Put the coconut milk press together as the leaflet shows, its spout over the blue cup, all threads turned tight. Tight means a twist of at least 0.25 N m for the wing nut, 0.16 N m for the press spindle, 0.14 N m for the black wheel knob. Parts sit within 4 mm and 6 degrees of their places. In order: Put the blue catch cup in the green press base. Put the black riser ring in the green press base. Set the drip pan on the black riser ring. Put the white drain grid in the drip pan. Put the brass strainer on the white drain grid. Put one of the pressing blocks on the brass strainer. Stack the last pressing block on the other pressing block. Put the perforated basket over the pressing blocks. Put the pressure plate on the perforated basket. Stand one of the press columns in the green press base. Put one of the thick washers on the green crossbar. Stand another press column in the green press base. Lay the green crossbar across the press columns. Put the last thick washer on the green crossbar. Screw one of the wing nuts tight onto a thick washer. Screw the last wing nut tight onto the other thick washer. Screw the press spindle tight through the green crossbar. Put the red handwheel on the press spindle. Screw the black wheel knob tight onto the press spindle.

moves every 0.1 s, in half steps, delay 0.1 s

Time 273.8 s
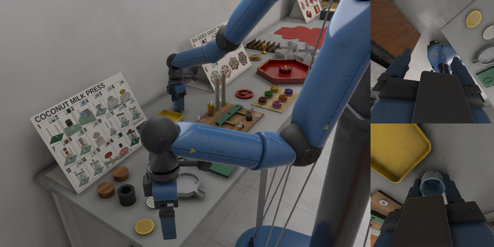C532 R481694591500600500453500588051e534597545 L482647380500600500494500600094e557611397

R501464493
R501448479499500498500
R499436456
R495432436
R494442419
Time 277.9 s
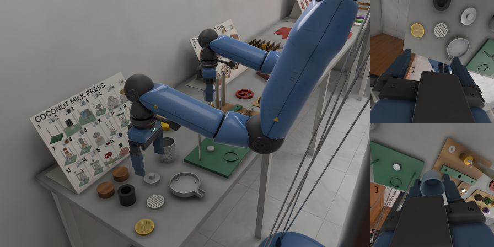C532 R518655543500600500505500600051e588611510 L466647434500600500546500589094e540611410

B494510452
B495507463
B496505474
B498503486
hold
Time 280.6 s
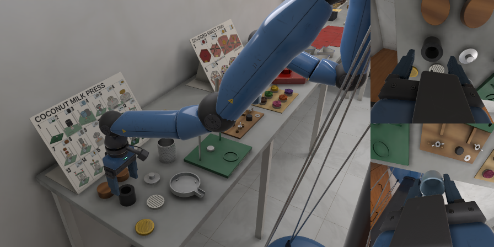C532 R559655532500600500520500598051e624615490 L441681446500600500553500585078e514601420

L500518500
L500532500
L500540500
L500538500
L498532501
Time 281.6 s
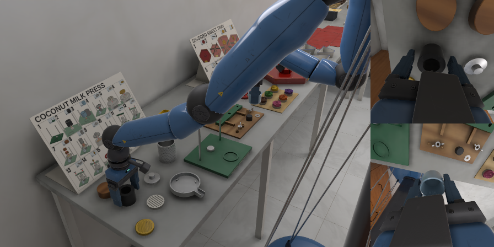C532 R559655532500600500520500598051e624615490 L441693446500600500553500585078e507596422

hold
hold
hold
hold
hold
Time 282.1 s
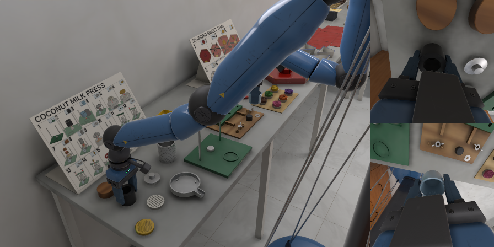C532 R559655532500600500520500598051e624615490 L441693446499600500553500585054e508597422

hold
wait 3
L500490500
L501480502
L510462511501502497500
L523444524501504497500
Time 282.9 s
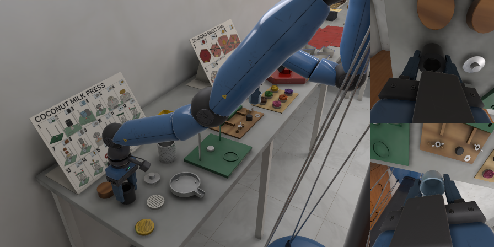C532 R559655532500600500520500598051e624615490 L441690446500600500553500585054e510598422

L540434541499504498500
L555434553498504496500
L567442565498506496500
L572456572499506498500
L576468574501506497500
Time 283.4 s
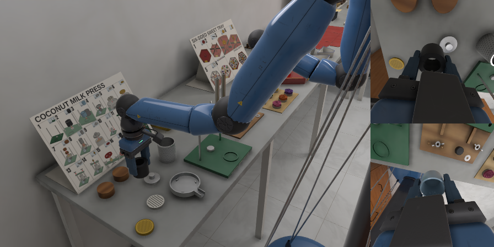C532 R559655532500600500520500598051e624615490 L455673460501600499557500582054e522605423

L577476576500506496500
L577480576498506496500
L579484575
L579488577499504498500
L578492578496504497500
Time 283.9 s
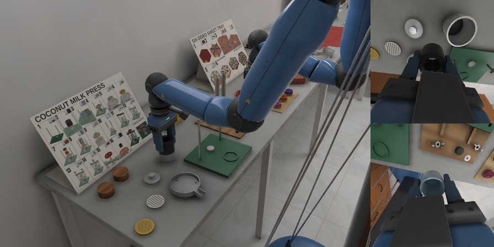C532 R559655532500600500520500598051e624615490 L476668481503600498561500579054e532608427

L575502577
L575512577496502497500
L578520573496500500500
L578526565
L576536543501494502500
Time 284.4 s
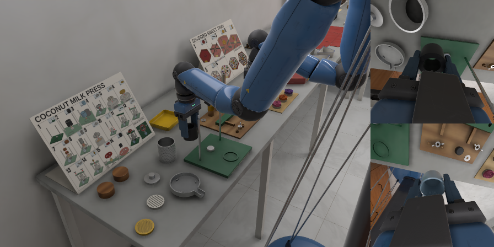C532 R559655532500600500520500598051e624615490 L497670502504600494562503578054e537605437

L572540521504492505500
L558538501507492505500
L539534490509494505500
L523526487508496503500
L511516490505498502500
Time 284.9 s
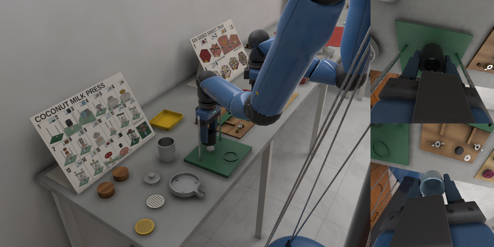C532 R559655532500600500520500598051e624615490 L513681505500600498557501582054e545608435

L504510498
L500510500
L500506500
L502504499
hold
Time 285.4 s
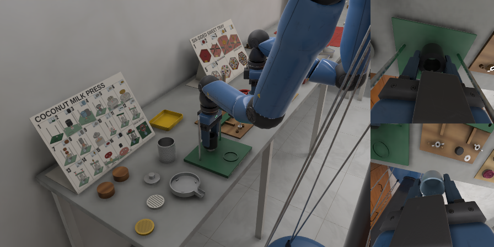C532 R559655532500600500520500598051e624615490 L514684505500600500557500582054e546609433

hold
hold
L500506500
L500514500
L500518500
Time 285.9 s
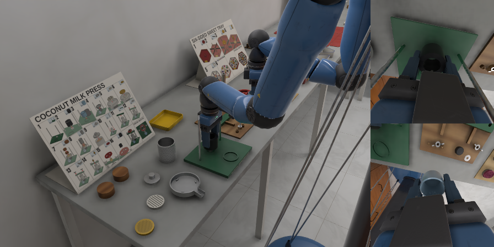C532 R559655532500600500520500598051e624615490 L514685505500600500557500582054e546609433

L499516498
L499512498
L500510500
hold
hold
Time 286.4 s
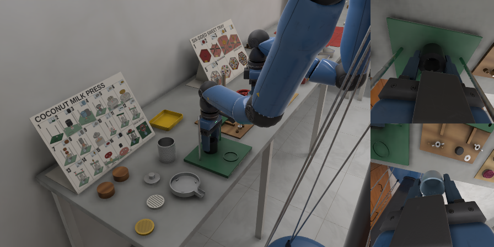C532 R559655532500600500520500598051e624615490 L514689504500600500557500582054e545609434

hold
L500500500500500500512
hold
hold
hold
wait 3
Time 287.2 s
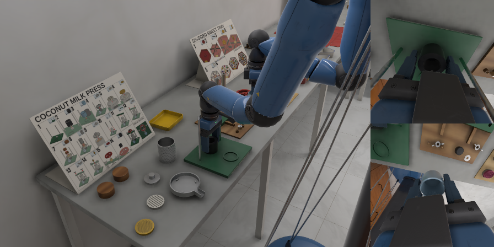C532 R559655532500600500520500598051e624615490 L514689504500600500557500582066e545609434

hold
L500492500
L500480500
L504464498501500502500
L507450492502498504500
L524450466503498510500
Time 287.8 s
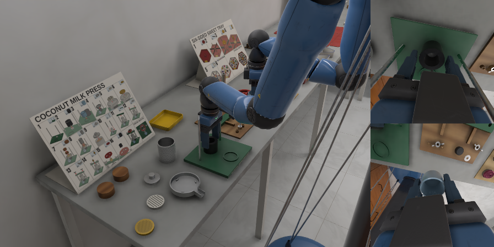C532 R559655532500600500520500598051e624615490 L514683504499600501557500582066e546609433

R499500498 L537456438502498514500
R495504489 L524468413503500512500
R488508479 L501476402501500506500
R475518463 L478484400498500501500
R464530449 L460488404498500496500
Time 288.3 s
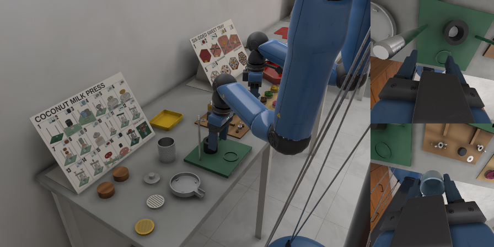C532 R557657529500600500520500598051e624615490 L518673484490599503556503583066e556614412

R454538438 L451488408497500495500
R451540430 L451488413497500493500
R452542428 L455490420497500493500
R452542428 L459492429497500493500
R451542430 L466494443497500495500
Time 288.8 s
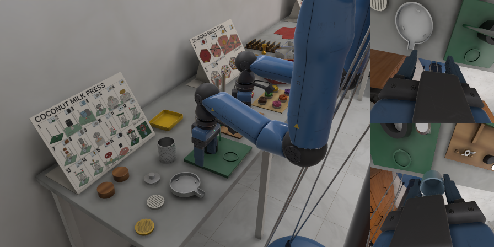C532 R544668511500600500520500598051e622615491 L506670461496600501556501583066e562615401

R454544433 L472496456498500496500
R459544442 L481496469
R466542452 L489498481499500498500
R476538465
R484532477
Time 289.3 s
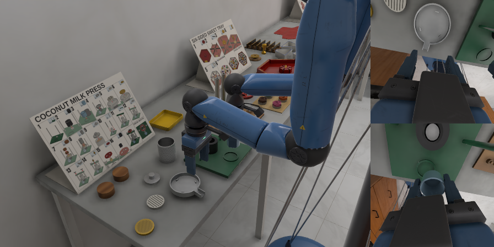C532 R534680495500600500520500598051e614614492 L500669451500600501556500583066e563615401

R491522486 L500498500
R495514494501502502500
R498510496
R500508500500500500500
R500506500
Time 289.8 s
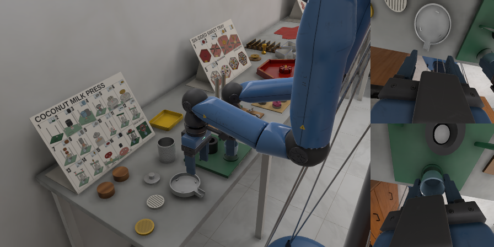C532 R532685492500600500521500598051e611614491 L500669451499600501556500583066e563615401

R500504500
hold
hold
R500506500
R503512501
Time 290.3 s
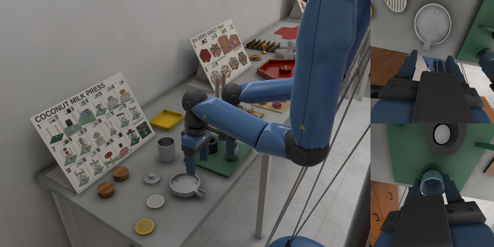C532 R532686492500600500521500598051e611614491 L500669451499600501556500583066e563615401

R503514501
R502512499
R500510500
R500508500
R500504500
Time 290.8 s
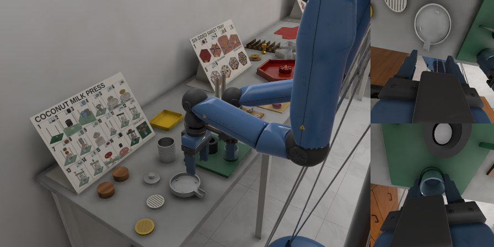C532 R532690492500600500521500598051e610614491 L500669451499600501556500583066e563615401

hold
hold
R500500500500500500510
hold
hold
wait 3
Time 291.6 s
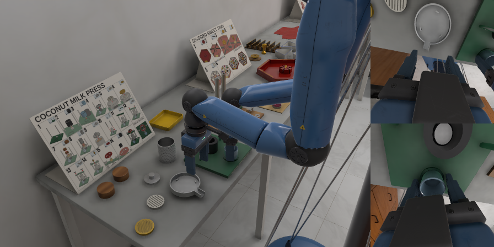C532 R532690492500600500521500598061e610614491 L500669451499600501556500583066e563615401

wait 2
R502492499 L492504502500508500500
R502482499 L481510502500516500460
R501462502 L462516505500528500460
R509446509 L445524506498542501460
R532446529 L435532507498550501460
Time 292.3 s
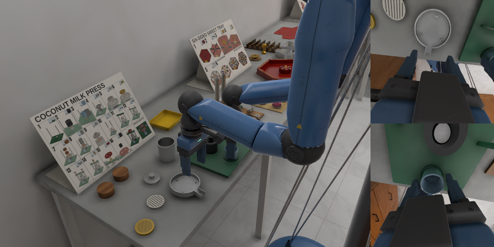C532 R532686492500600500521500598061e611614491 L496671452500600501566500575062e560615403

R556454551 L433534508500554500500
R571464564 L444532507500550500500
R579472566 L458530505500544500500
R581478567 L470526503500536500500
R579480566 L481522502501526502500
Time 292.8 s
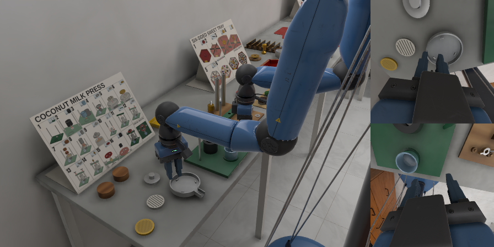C532 R547674506499600500521500598061e626615491 L480680454500600500593500537022e547614411

R572484561 L489518501501518502500
R562486554 L496510500500510500500
R551488546 L498504501500504500500
R542492535
R527496525 L500500500
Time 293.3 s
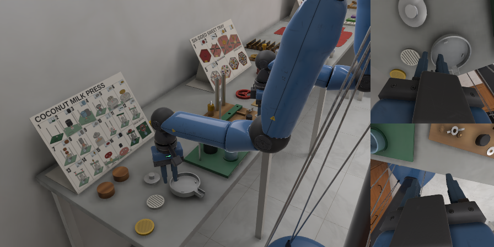C532 R565669521499600500521500598061e636613484 L477684454500600500598500522022e544613413

R516498515
R507498505
R503498501
hold
hold
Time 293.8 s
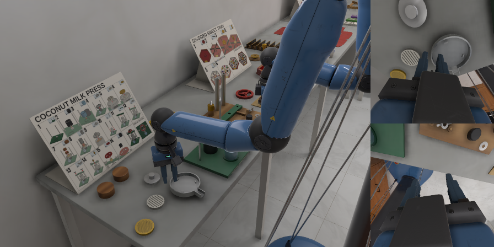C532 R569669525500600500521500598061e637613482 L477684454500600500598500522022e544613413

L500508500
L502518499
L502526499
L500528500
L500522500
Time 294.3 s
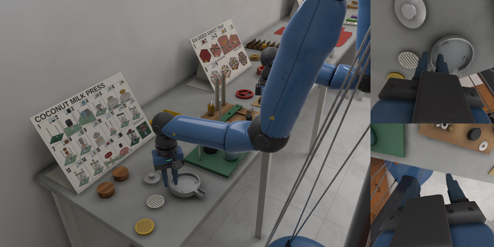C532 R569669525500600500521500598061e637613482 L477689454500600500598500522022e544613413

L500514500
L500506500
hold
hold
L500500500500500500478
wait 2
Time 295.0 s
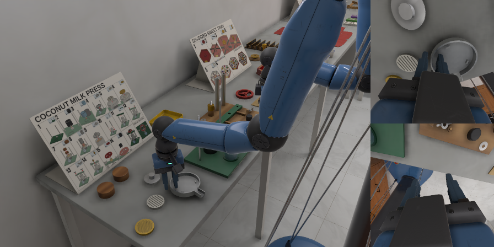C532 R569669525500600500521500598061e637613482 L477692454500600500598500522022e543613414

hold
hold
hold
hold
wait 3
L500492500
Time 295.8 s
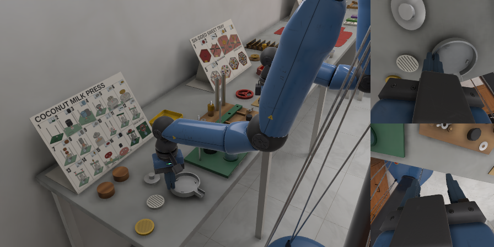C532 R569669525500600500521500598061e637613482 L477692454500600500598500522004e543613414

L502480499
L509464505500502500500
L520448513
L538436524500502500500
L554432534498504501500
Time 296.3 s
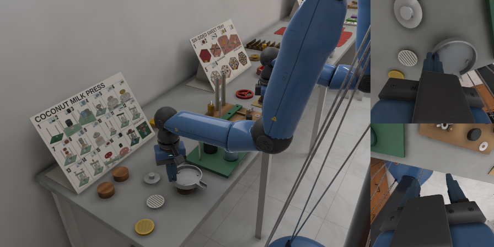C532 R569669525500600500521500598061e637613482 L480682456499600500598500521004e546613412

L567436541498506501500
L573442545498504501500
L574450548496504502500
L574456553497504504500
L573460560495504504500
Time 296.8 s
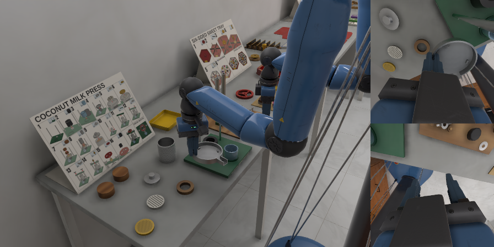C532 R569669525500600500521500598061e637613482 L499667468497600498599504517004e553614410

L572468565493506503500
L559478576491506500500
L542490586488504499500
L509504591490500498500
L477518586493496495500
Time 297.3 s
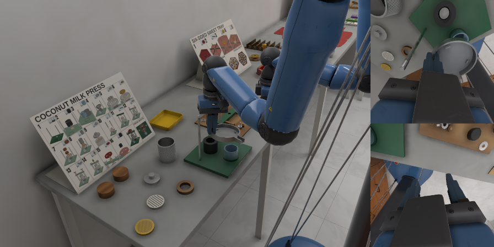C532 R569669525500600500521500598061e637613482 L514661488494599489599507512004e551613420

L459532562501486493500
L452542534511478495500
L462542514516476497500
L475532503517476498500
L486522498513482500500
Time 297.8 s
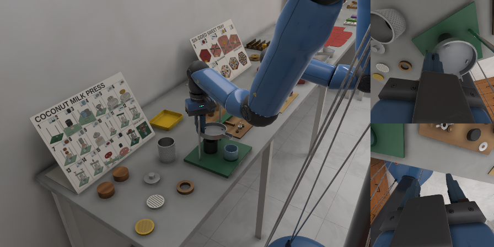C532 R569669525500600500521500598061e637613482 L504671501500600494596502528004e543608434

L494514501509490500500
R501500502 L496510502504496500500
L498508501
L500506500
hold
